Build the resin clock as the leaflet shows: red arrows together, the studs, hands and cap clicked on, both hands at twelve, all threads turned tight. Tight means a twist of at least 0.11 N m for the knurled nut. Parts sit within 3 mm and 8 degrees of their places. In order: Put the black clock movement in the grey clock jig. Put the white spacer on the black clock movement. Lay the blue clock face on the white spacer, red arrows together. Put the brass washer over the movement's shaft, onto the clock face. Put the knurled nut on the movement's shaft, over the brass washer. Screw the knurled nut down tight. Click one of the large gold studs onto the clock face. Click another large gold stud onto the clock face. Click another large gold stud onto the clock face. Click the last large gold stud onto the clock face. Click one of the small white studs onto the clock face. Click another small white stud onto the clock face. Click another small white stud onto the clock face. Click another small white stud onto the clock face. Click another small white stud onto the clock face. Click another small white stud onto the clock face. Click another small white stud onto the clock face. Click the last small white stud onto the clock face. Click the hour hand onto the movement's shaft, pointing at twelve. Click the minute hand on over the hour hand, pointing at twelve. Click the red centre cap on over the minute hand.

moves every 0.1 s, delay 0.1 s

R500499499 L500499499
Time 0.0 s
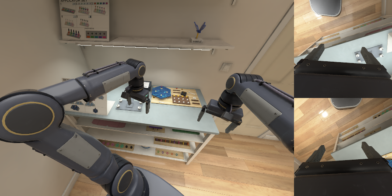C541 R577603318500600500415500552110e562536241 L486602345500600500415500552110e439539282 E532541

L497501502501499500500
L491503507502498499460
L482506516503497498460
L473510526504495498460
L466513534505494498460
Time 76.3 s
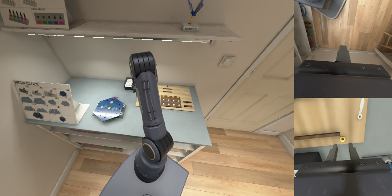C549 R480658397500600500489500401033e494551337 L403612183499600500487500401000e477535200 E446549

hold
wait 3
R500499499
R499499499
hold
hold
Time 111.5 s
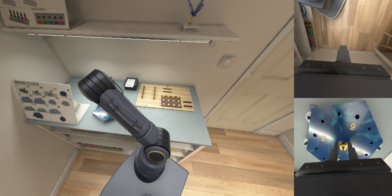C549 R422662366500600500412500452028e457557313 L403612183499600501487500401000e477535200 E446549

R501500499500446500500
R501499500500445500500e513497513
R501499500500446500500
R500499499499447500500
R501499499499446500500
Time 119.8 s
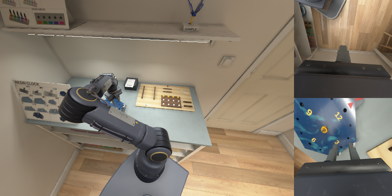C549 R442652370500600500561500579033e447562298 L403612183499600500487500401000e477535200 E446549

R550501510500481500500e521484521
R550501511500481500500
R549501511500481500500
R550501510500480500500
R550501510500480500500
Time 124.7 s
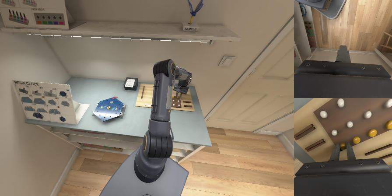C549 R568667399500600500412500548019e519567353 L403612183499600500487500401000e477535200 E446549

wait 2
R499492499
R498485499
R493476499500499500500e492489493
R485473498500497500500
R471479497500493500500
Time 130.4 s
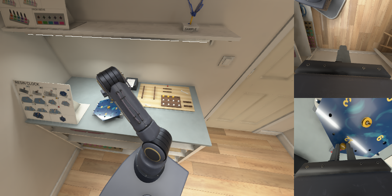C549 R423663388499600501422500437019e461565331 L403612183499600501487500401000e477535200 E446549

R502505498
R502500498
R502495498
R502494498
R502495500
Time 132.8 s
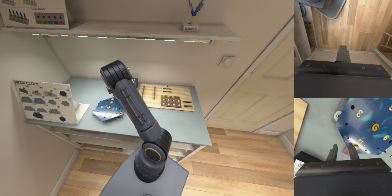C549 R439654389500600501416500446032e470556328 L403612183499600500487500401000e477535200 E446549

R556500504500512500500
R556500504500512499500
R555499504500511499500
R556499505500511500500
R557499504500512500500
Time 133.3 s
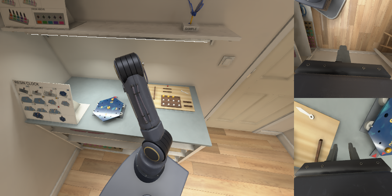C549 R469655392500600501406500466032e484550330 L403612183499600500487500401000e477535200 E446549

R556500504500512500500e517497505
R556500504500512500500
R556500504500512500500
R556499504500512500500
R557499504500512499500
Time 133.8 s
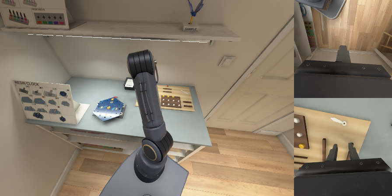C549 R502655395500600500401500490032e497548334 L403612183499600500487500401000e477535200 E446549

R556499505500511499500
R556500504500511500500
R555500504500512500500
R556500504500512500500
R555500505500512500500
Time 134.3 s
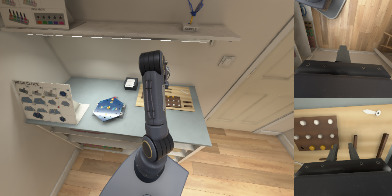C549 R529655397500600500400500509032e504551339 L403612183499600500487500401000e477535200 E446549

R553499504500511500500
R546499503500509499500
R537499502500508499500
R522500501500505500500
R509500500501502500500
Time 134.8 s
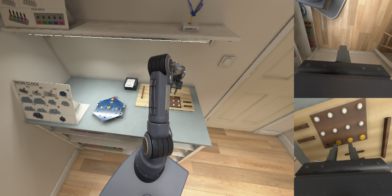C549 R556656400500600499404500529032e514559347 L403612183499600500487500401000e477535200 E446549

R502499499
hold
hold
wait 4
R499499499
hold
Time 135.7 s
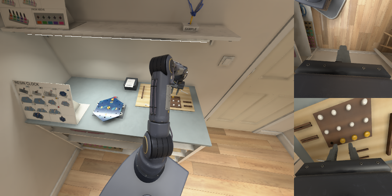C549 R557656400500600500405500530032e514559347 L403612183499600500487500401000e477535200 E446549

hold
hold
R500505499
R500512499
R500518499
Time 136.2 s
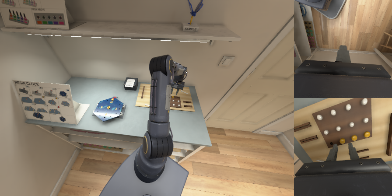C549 R557657400500600500405500530032e515559347 L403612183499600500487500401000e477535200 E446549

R500519499
R500517499e498511509
R500513499
R499508499
R500503499
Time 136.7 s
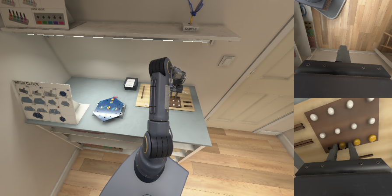C549 R557666400500600500405500530032e514564351 L403612183499600500487500401000e477535200 E446549

hold
R500499499
R500499499500500500468
hold
hold
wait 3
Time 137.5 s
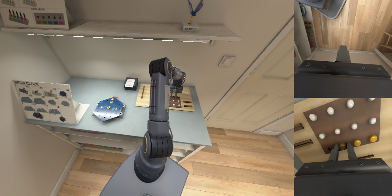C549 R557667400500600500405500530019e514565351 L403612183499600500487500401000e477535200 E446549

hold
hold
R499492499
R498485499
R493477497500499500500
R486473495500497500500
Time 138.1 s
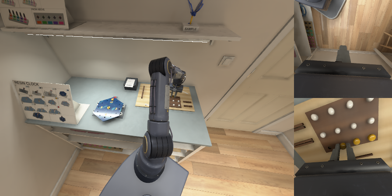C549 R557664400500600500405500530019e514563350 L403612183499600500487500401000e477535200 E446549

R473479490500493500500
R460489487500490500500
R450495485500488500500
R448497484499488500500
R445498483499487501500
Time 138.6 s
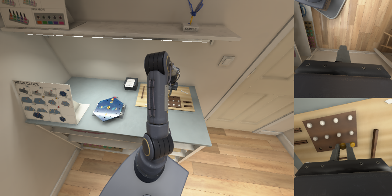C549 R541656395500600500401500517019e508552340 L403612183499600500487500401000e477535200 E446549

R446498483500487501500
R446498484500487500500
R447498484500487500500
R447499484500487500500e486492485
R446499483500487501500e484494486
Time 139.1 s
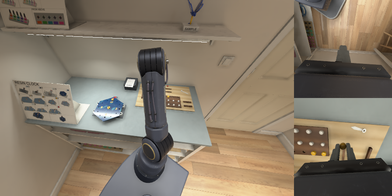C549 R512655387500600500400500492019e502544329 L403612183499600500487500401000e477535200 E446549

R446499483500487500500e485495488
R447498483500487500500e485497489
R448498484500487500500
R447499484499487501500
R447499484499487501500
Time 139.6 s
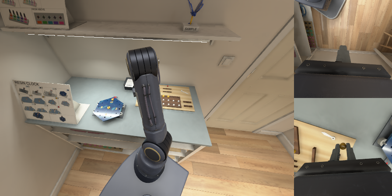C549 R483654378501600500405501468019e494542322 L403612183499600500487500401000e477535200 E446549

R446498484500487500500
R447498484501488500500
R447499484500488501500
R451501485500488501500
R459503487500489500500
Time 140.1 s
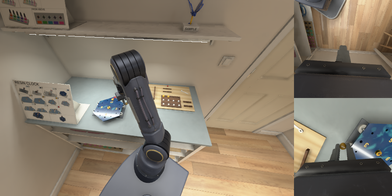C549 R454654370500600500415500447019e483543319 L403612183499600500487500401000e477535200 E446549

R472504491500493500500
R485505495500497501500
R495503498500499501500
hold
hold
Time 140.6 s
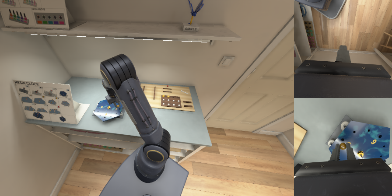C549 R441656366500600500422500438019e476546318 L403612183499600500487500401000e477535200 E446549

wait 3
R502499499
hold
R502499500
hold
hold
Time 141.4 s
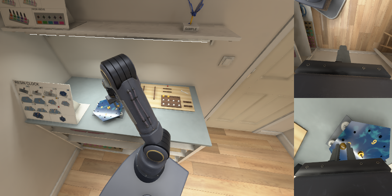C549 R442656366500600500422500438019e476546318 L403612183499600500487500401000e477535200 E446549

R502502497
R503504495
R503506494
R503509495
R503510497
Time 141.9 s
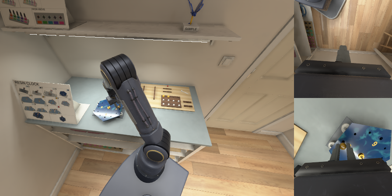C549 R442658365500600500422500438019e476546318 L403612183499600500487500401000e477535200 E446549

R502509498
R501506499
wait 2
R501504499
R501506499
R501508499
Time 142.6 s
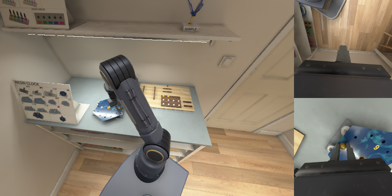C549 R443662364500600500422500438019e475547319 L403612183499600500487500401000e477535200 E446549

R501509499
R501507499
R501504499
R501500499
R501496499
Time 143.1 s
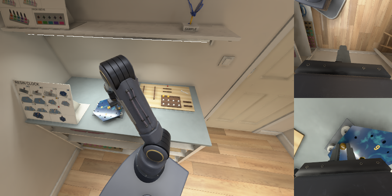C549 R443662364500600500422500438019e474548319 L403612183499600501487500401000e477535200 E446549

R501494499
hold
hold
hold
R501499499
R501500499
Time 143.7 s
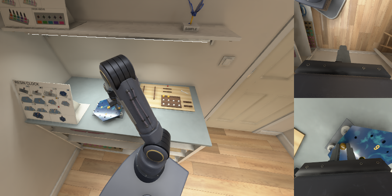C549 R443661364500600500422500438019e475547319 L403612183499600500487500401000e477535200 E446549

hold
R501500499500500500513
hold
hold
hold
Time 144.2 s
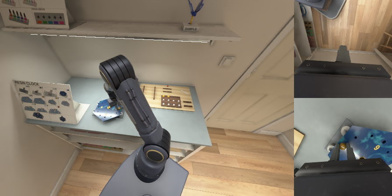C549 R443662364500600500422500438022e475547319 L403612183499600500487500401000e477535200 E446549

R501499500
hold
hold
R501494499
R504487500
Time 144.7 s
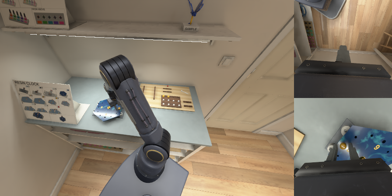C549 R443661364500600500422500438032e475547319 L403612183499600500487500401000e477535200 E446549

R512483503500503501500
R523482507500506501500
R537488513500510500500e518492500
R548495517500513500500
R552500518500514500500
